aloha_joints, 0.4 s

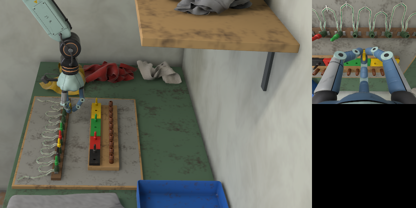R joints -4 34 107 -1 33 -54, 477 36 901, 1 0 -100, 51 86 0, 6, tips 0 -11 146, 10 6 146, -9 6 146. Torso joints 306. Base. Camera 556 -1575 1861, 13 86 -50, 99 -10 8
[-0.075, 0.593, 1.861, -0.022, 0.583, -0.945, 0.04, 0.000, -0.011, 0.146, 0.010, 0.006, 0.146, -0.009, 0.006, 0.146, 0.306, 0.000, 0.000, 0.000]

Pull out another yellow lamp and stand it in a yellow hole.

[-0.176, 0.761, 1.548, -0.032, 0.728, -0.839, 0.02, 0.000, 0.006, 0.136, -0.011, -0.008, 0.131, 0.011, -0.005, 0.132, 0.306, 0.000, 0.000, 0.000]
